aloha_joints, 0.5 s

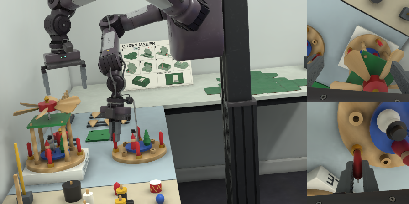R joints 78 5 -112 94 -53 -20 114, 383 97 71, 13 23 -96, -87 50 0, 13. L joints 129 44 -129 98 -75 25 69, 505 271 320, 0 0 -100, 93 36 0, 110. Torso joints 784. Base. Camera 234 1754 649, -1 -96 -26, -100 3 -9
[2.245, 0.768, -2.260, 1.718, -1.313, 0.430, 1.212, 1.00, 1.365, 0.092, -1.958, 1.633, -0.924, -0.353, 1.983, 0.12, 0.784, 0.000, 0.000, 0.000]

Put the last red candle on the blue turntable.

[2.245, 0.768, -2.260, 1.718, -1.313, 0.430, 1.212, 1.00, 1.344, 0.086, -1.972, 1.608, -0.902, -0.360, 1.961, 0.00, 0.784, 0.000, 0.000, 0.000]
